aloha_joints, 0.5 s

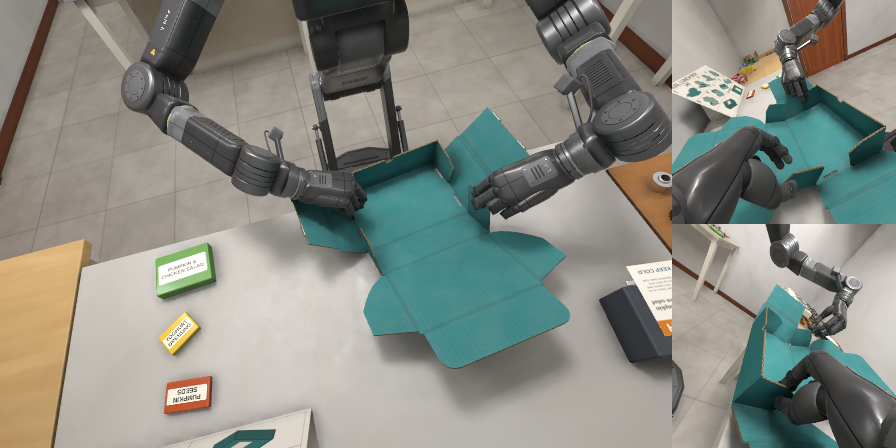R joints 38 47 -54 99 97 -52 -56, 412 -116 850, 4 25 -97, 13 96 25, 0, tips 14 40 124, 24 50 126, 6 55 125, -10 38 65, -20 38 59. L joints 50 26 -36 70 86 -90 -51, 497 137 907, -22 -12 -97, -17 98 -8, 22, tips 15 -28 125, 23 -65 126, 6 -66 125, -10 -40 66, -22 -39 59. Torso joints 333. Base. Camera 797 -138 1467, -49 -2 -87, 18 98 -12
[0.880, 0.455, -0.627, 1.222, 1.498, -1.565, -0.883, 0.23, 0.015, -0.028, 0.125, 0.023, -0.065, 0.126, 0.006, -0.066, 0.125, -0.010, -0.040, 0.066, -0.022, -0.039, 0.059, 0.665, 0.827, -0.945, 1.729, 1.690, -0.904, -0.980, 0.00, 0.014, 0.040, 0.124, 0.024, 0.050, 0.126, 0.006, 0.055, 0.125, -0.010, 0.038, 0.065, -0.020, 0.038, 0.059, 0.333, 0.000, 0.000, 0.000]

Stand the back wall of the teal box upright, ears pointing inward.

[0.799, 0.466, -0.627, 1.259, 1.475, -1.503, -0.891, 0.04, 0.015, -0.038, 0.125, 0.023, -0.054, 0.126, 0.006, -0.056, 0.125, -0.011, -0.040, 0.066, -0.021, -0.040, 0.060, 0.655, 0.824, -0.947, 1.723, 1.693, -0.898, -0.988, 0.00, 0.026, 0.070, 0.110, 0.019, 0.034, 0.119, 0.005, 0.034, 0.110, -0.010, 0.038, 0.065, -0.019, 0.038, 0.059, 0.333, 0.000, 0.000, 0.000]
